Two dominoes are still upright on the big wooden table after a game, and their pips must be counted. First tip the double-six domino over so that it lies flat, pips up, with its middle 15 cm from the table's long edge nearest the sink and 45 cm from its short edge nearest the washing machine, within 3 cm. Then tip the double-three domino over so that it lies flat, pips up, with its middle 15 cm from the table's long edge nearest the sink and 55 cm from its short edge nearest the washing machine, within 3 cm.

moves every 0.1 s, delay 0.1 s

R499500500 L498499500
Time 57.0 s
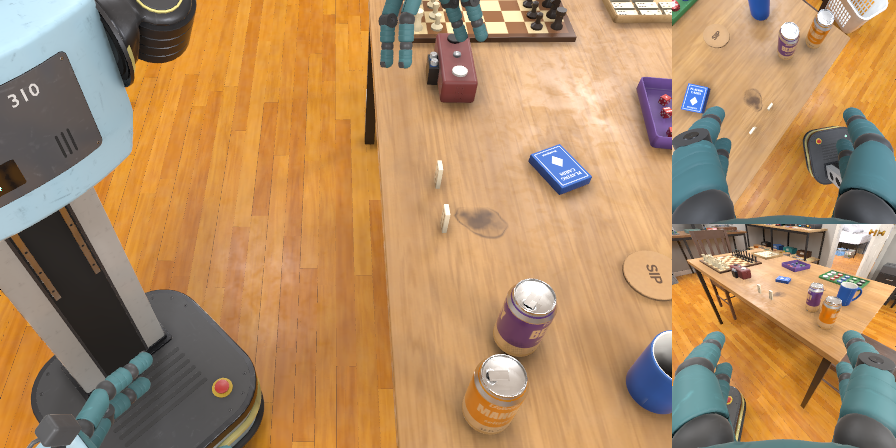C551 R464641303567538564570496429112t519434631i519566631m481566631r481434631e372663298 L535616418520587455419489443112t519566631i519434631m481434631r481566631e462585485

Lt500493503i500504502m500504502r500496502
Lt500467509i500512505m500512505r500488505
R498499500 Lt500440506i500540509m500540509r500460509
Lt500422492i500547507m500547507r500453507
L499499500t500428476i500542503m500542503r500458503
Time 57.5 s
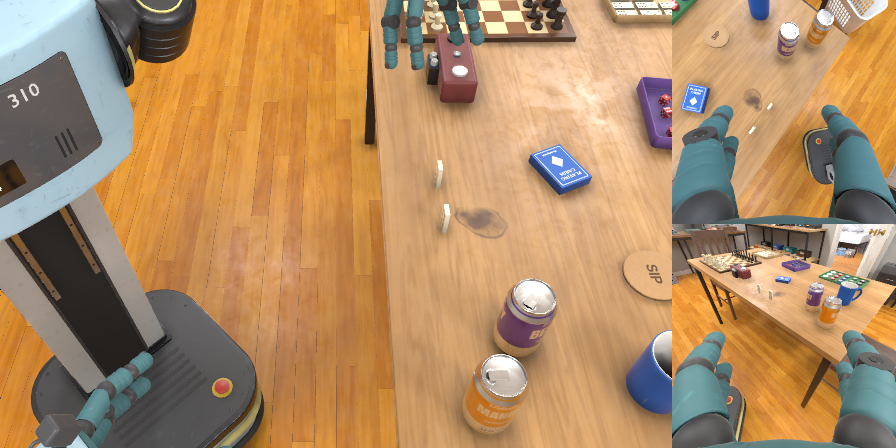C551 R465641303567538564570496429112t519434631i519566631m481566631r481434631e372663298 L535616418520587455419489443072t519535640i519447636m481447636r481553636e462585485

Lt500457480i500527499m500527499r500473499
Lt500481488i500509500m500505500r500495500
Lt499488491i500516498m500501500r500499500
Lt494496495i500523493m500502495r500498495
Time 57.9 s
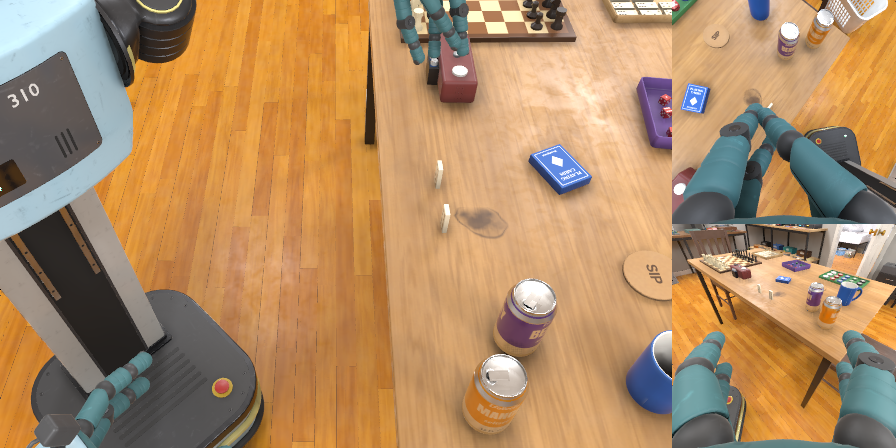C551 R464641303567538564570496429112t519434631i519566631m481566631r481434631e372663298 L535616418520587455419489443000t519480629i519469641m481487640r481513640e462585485

Lt489510501i500518482m500503483r500497483
Lt485518502i500514469m500501470r500499470
Lt489516502i500510470m500498473r500502473
Lt496509501
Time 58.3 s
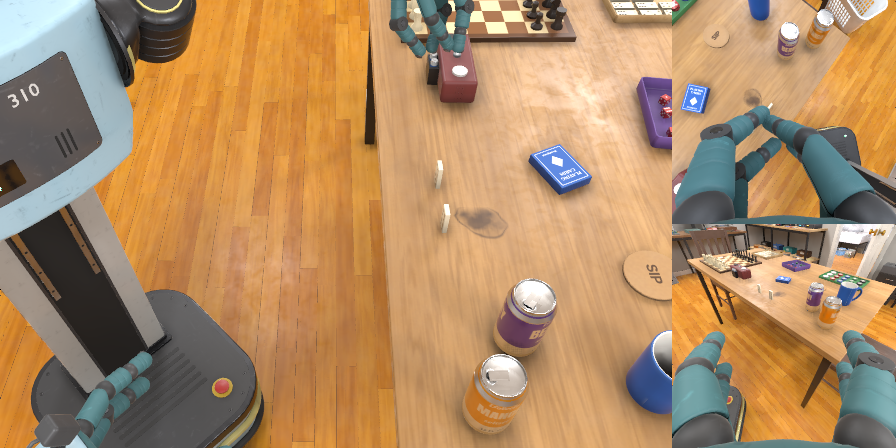C551 R464641303567538564570496429112t519434631i519566631m481566631r481434631e372663298 L535616418520587455419489443000t508489630i519481629m481490626r481510626e462585485

Lt497505500i500500492m500498490r500502490
Lt498501500i500499497
Li500501497m500500497r500500497
L498510496501496500500i500501497
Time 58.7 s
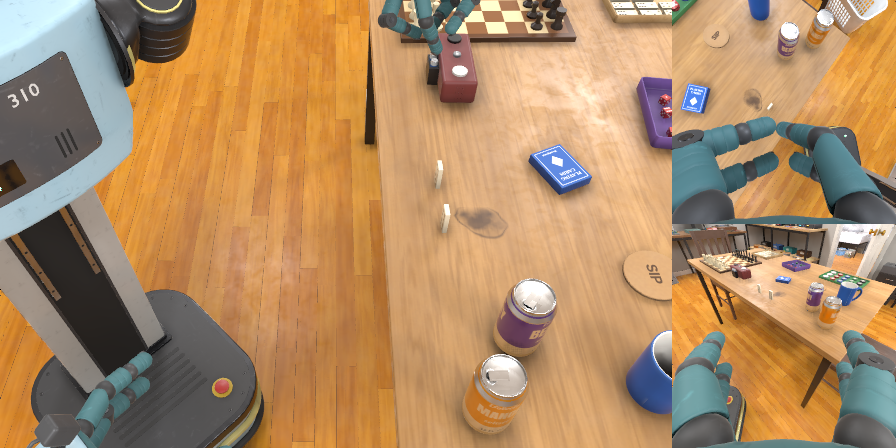C551 R464641303567538564570496429112t519434631i519566631m481566631r481434631e372663298 L535616418520587455419489443000t502500631i519485609m481487607r481513607e462585485

L498526491502490501500t499500500
L498545486504483502500
L498558483505479502500t499500501i500501499
L497565483506476502500
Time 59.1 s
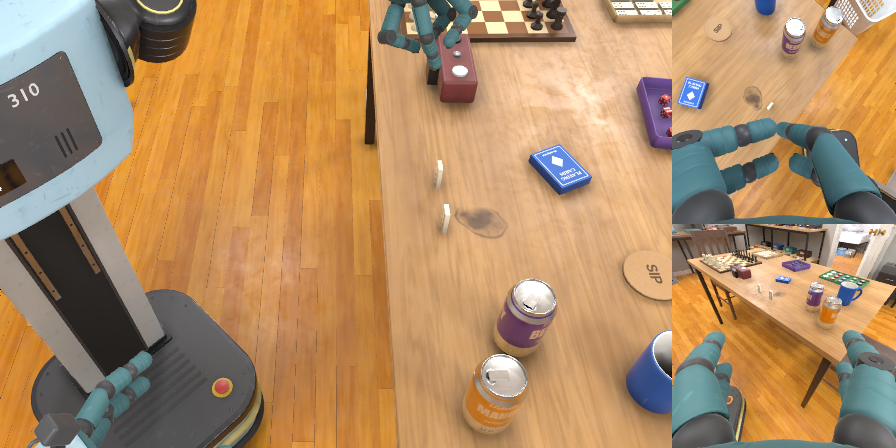C551 R464641303567538564570496429112t519434631i519566631m481566631r481434631e372663298 L535623415523588458424489436000t502500632i519486606m481488606r481512606e462584485

L497568485506475502500
L497570487506474502500
L497571488506474502500
L497571489506474502500
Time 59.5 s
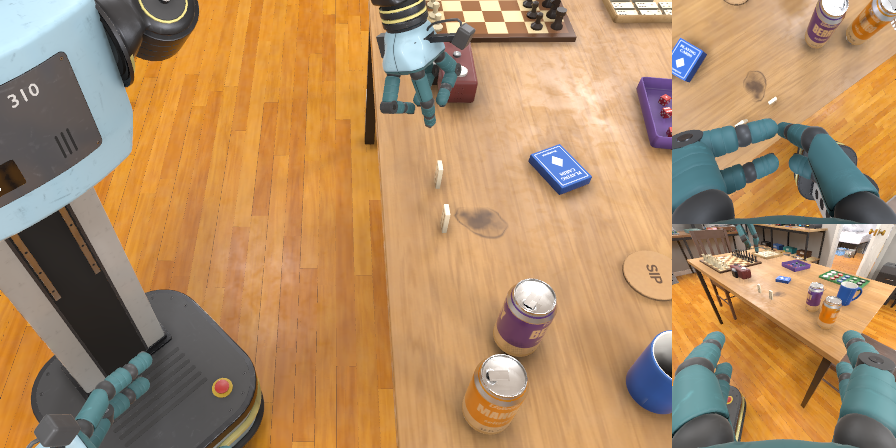C551 R464641303567538564570496429112t519434631i519566631m481566631r481434631e372663298 L535644411530591472444493417000t501500633i519487606m481488606r481512606e467578480

L497571490506475502500
L498565492505476502500
L498557494505479502500
L499541496503484501500
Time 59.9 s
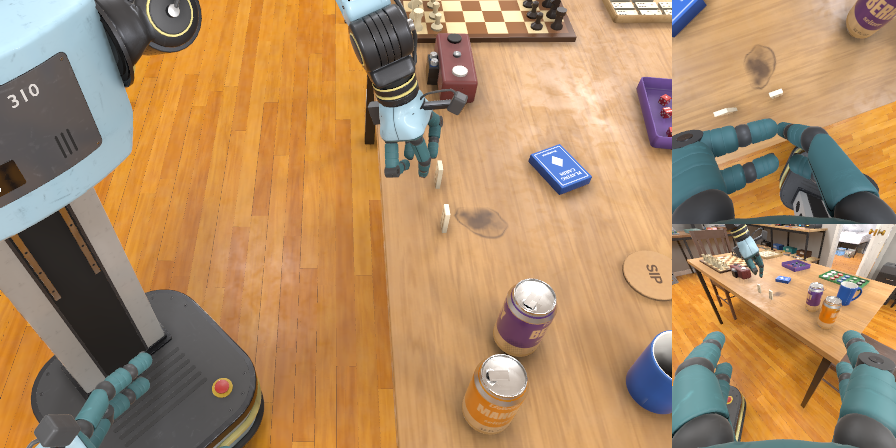C551 R464641303567538564570496429112t519434631i519566631m481566631r481434631e372663298 L535667408532594487469497405000t501500633i519487606m481488606r481512606e482581474

L498523498502491500500
L499509499
hold
hold
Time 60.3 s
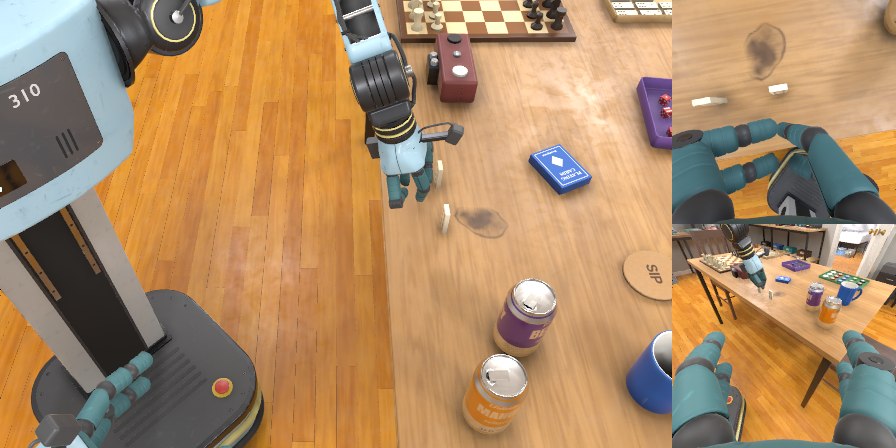C551 R464641303567538564570496429112t519434631i519566631m481566631r481434631e372663298 L535678407533594494482500402000t501500633i519487606m481488606r481512606e489589471

hold
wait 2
L498499500
L497498500
hold
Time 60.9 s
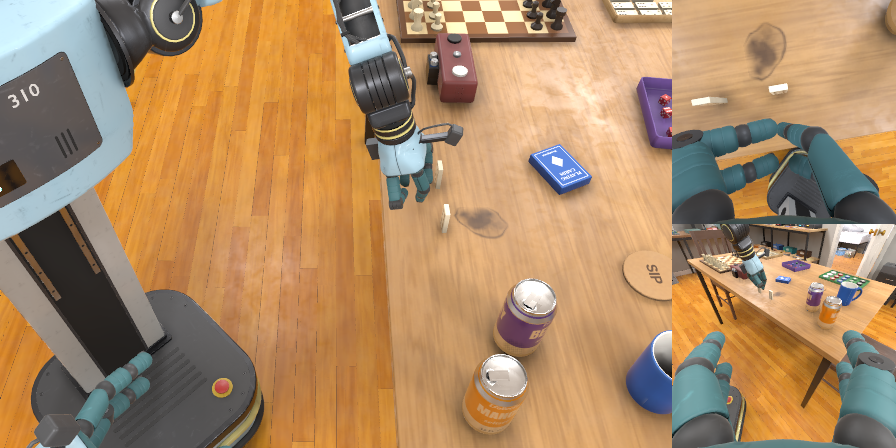C551 R464641303567538564570496429112t519434631i519566631m481566631r481434631e372663298 L535678407533594494483500402000t501500633i519487606m481488606r481512606e489589471

hold
hold
L500501500
L505513500
L511525499
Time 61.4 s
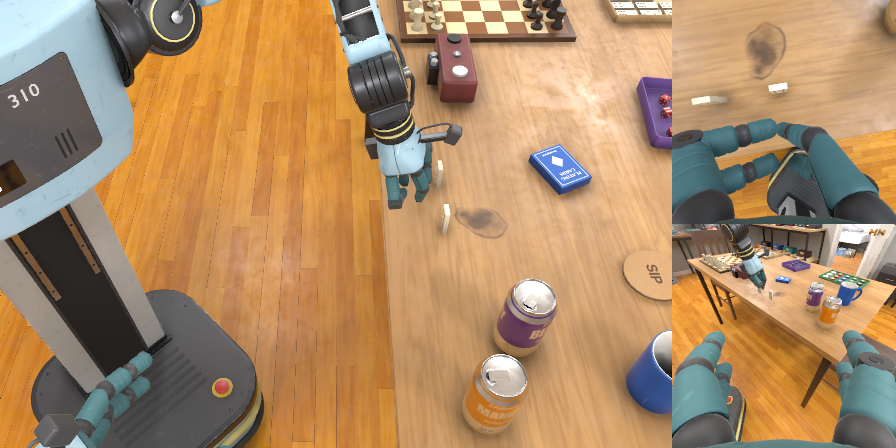C551 R464641303567538564570496429112t519434631i519566631m481566631r481434631e372663298 L535678407533594494483500402000t501500633i519487606m481488606r481512606e489589471

L518528499500499499500
L525523499
L528513500500498498500
L528504501
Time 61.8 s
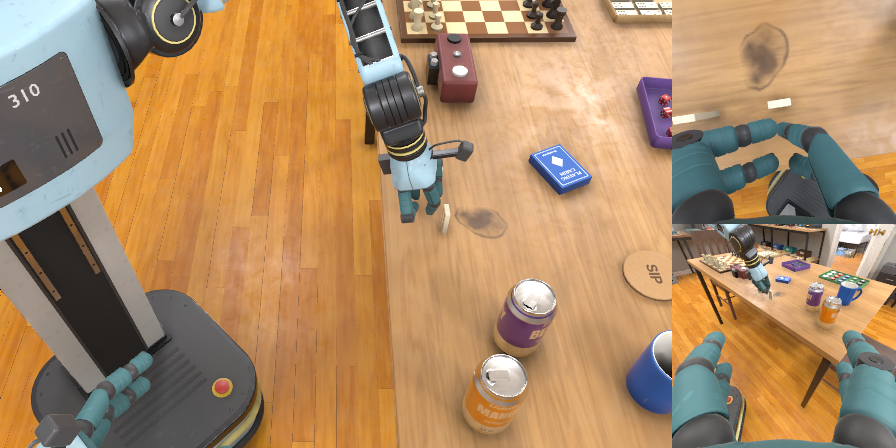C551 R464641303567538564570496429112t519434631i519566631m481566631r481434631e372663298 L541686406533594494483500401000t501500633i519487606m481488606r481512606e493596470

L520494505500497498500
L509485511500496499500
L492479523500494499500
L477478535500491500500
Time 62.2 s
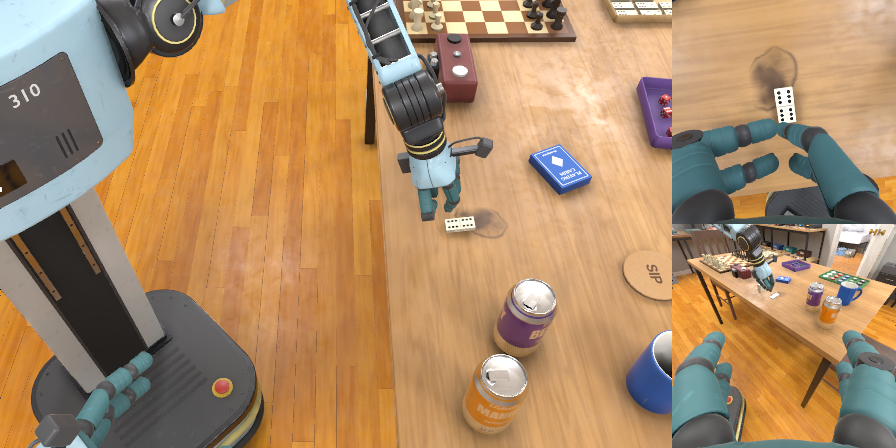C551 R465641303567538564570496429112t519434631i519566631m481566631r481434631e372663298 L547685408534594496487500401000t501500633i519487606m481488606r481512606e494599470

L467482544500488501500
L464488549500486502500
L468495548500485502500
L476500543500486502500
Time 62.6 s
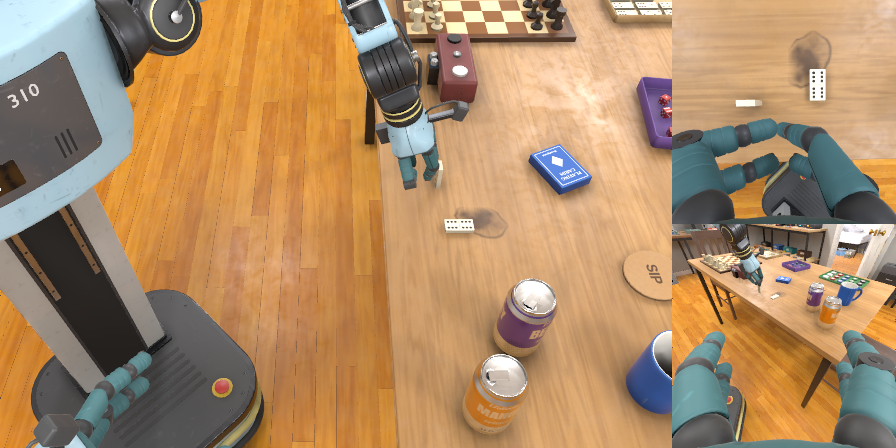C551 R464641303567538564570496429112t519434631i519566631m481566631r481434631e372663298 L538679422534594499499500400000t501500633i519487606m481488606r481512606e485583472

L485502529
L492502516
hold
hold
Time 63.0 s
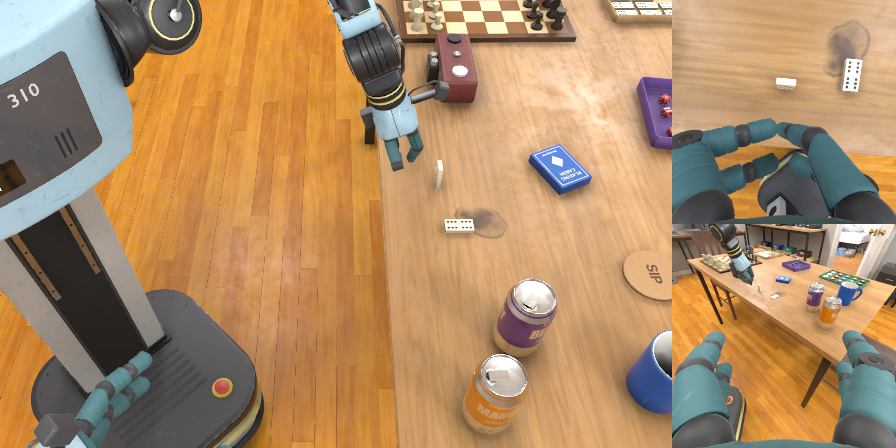C551 R464641303567538564570496429112t519434631i519566631m481566631r481434631e372663298 L533680431533594503509500400000t501500633i519487606m481488606r481512606e479576473

hold
hold
L507508500
L515517500500500499500
L524521500
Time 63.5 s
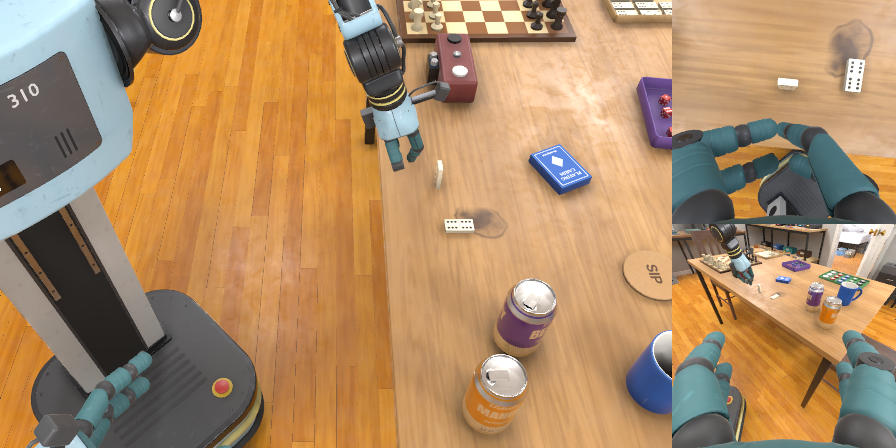C551 R464641303567538564570496429112t519434631i519566631m481566631r481434631e372663298 L534681431533594503509500400000t501500633i519487606m481488606r481512606e479577473

L528519500500500498500
L530511500500501498500
L528503500
L523492500500501498500
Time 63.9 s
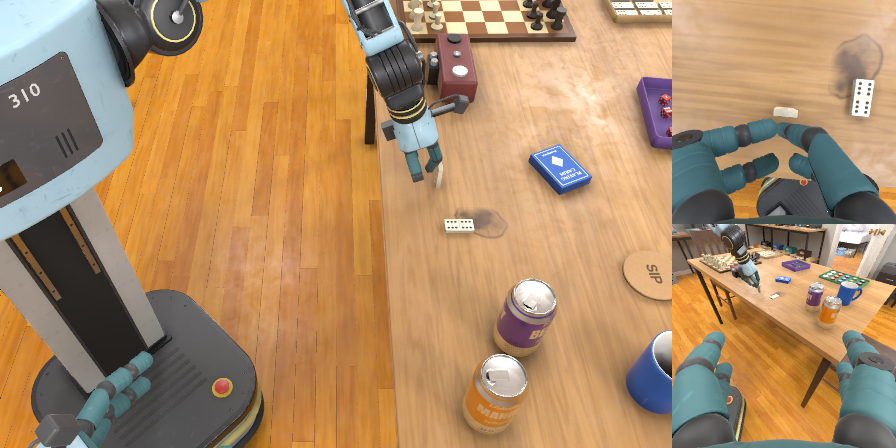C551 R465641303567538564570496429112t519434631i519566631m481566631r481434631e372663298 L543687431534594503509500400000t501500633i519487606m481488606r481512606e485584472

L515482500
L502468500500500499500
L489458500
L476453500500499501500
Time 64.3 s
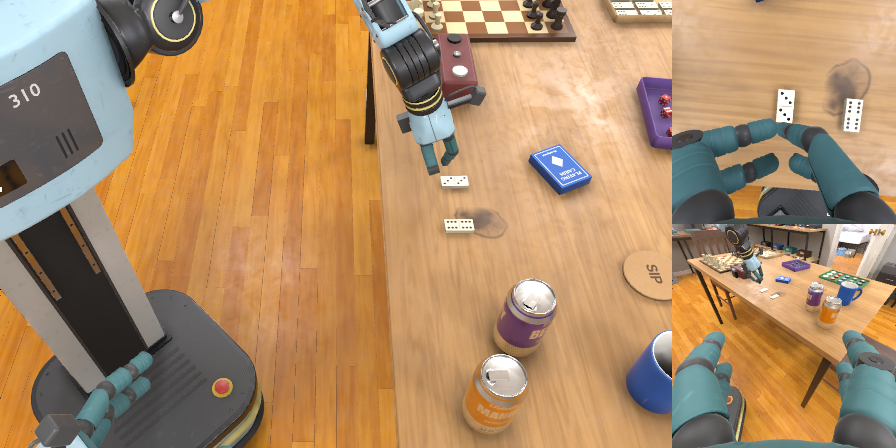C551 R465641303567538564570496429112t519434631i519566631m481566631r481434631e372663298 L548681431535594503508500400000t501500633i519487606m481488606r481512606e485584472

L468453500
L466460500
L469468501500499502500
L478480501
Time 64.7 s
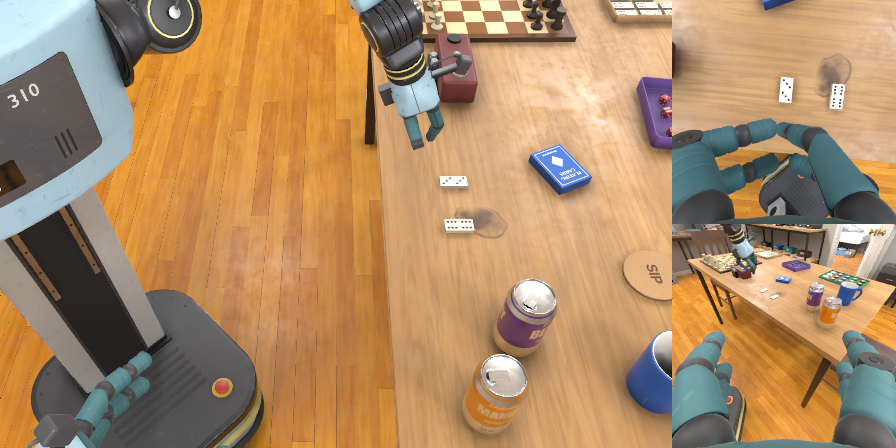C551 R464641303567538564570496429112t519434631i519566631m481566631r481434631e372663298 L539667431534594503509500400000t501500633i519487606m481488606r481512606e475574474

hold
hold
L498499500
hold
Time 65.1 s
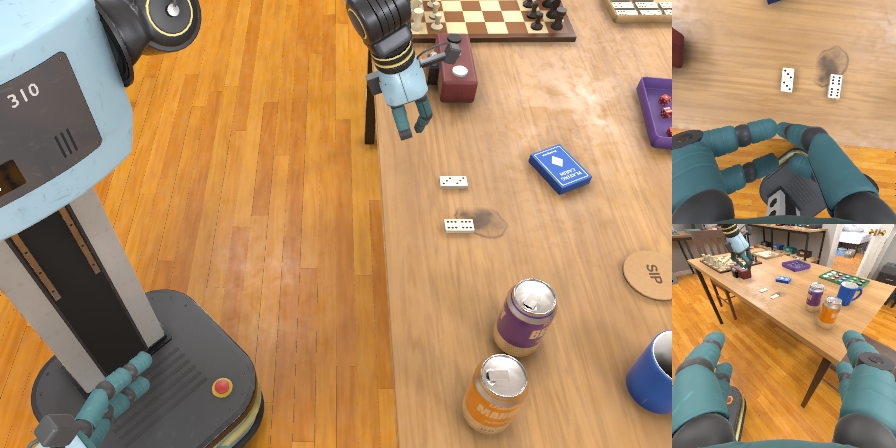C551 R464641303567538564570496429112t519434631i519566631m481566631r481434631e372663298 L535663431533594503510500400000t501500633i519487606m481488606r481512606e470570474

hold
Lt501503501i500498503m500498503r500502503
Lt505520505i500488515m500488515r500512515
Lt509540505i500468525m500468525r500532525
Lt513550501i500457522m500456522r500544522
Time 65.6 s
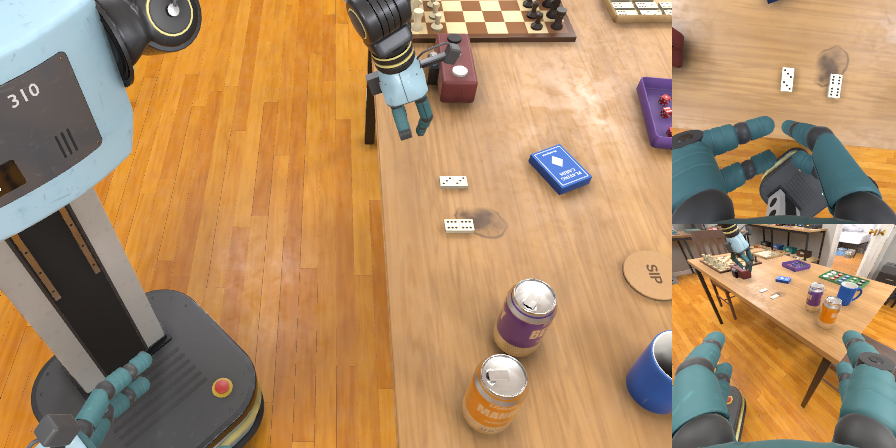C551 R464641303567538564570496429112t519434631i519566631m481566631r481434631e372663298 L535663431533594503510500400014t504511636i519481615m481482615r481518615e470570474

Lt512545495i500462512m500462512r500538512
Lt507528494
Lt505515495i500486499m500486499r500514499
hold
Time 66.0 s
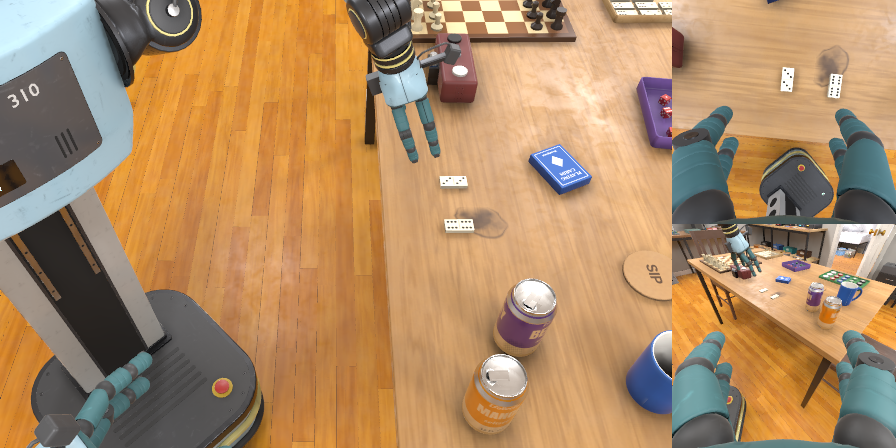C551 R464641303567538564570496429112t519434631i519566631m481566631r481434631e372663298 L535664431533594503510500400106t516562633i519440632m481440632r481560632e470570474

hold
hold
hold
hold
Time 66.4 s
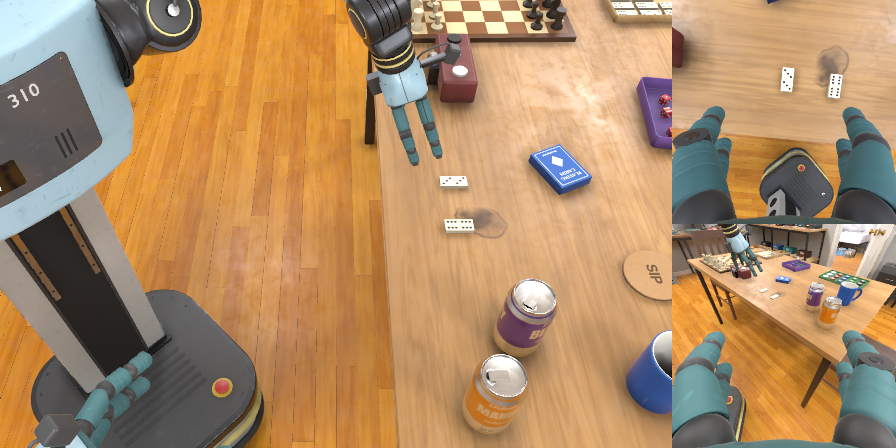C551 R464641303567538564570496429112t519434631i519566631m481566631r481434631e372663298 L535664431533594503510500400112t519566631i519434631m481434631r481566631e470570474

hold
hold
hold
hold
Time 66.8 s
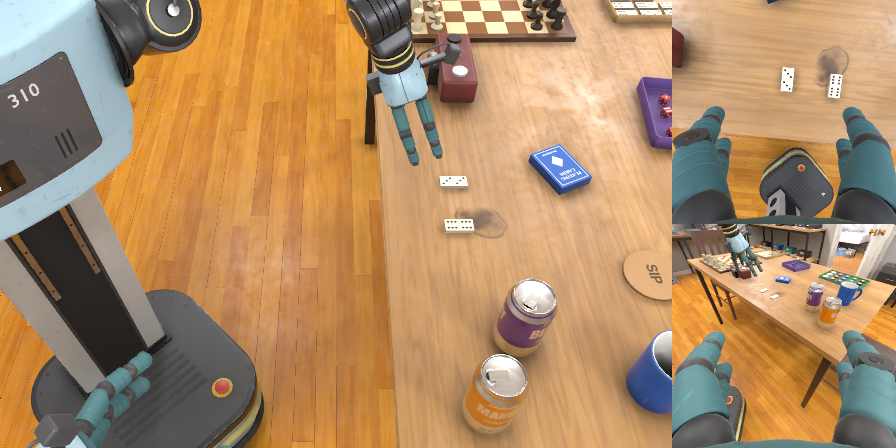C551 R464641303567538564570496429112t519434631i519566631m481566631r481434631e372663298 L535664431533594503510500400112t519566631i519434631m481434631r481566631e470570474

done
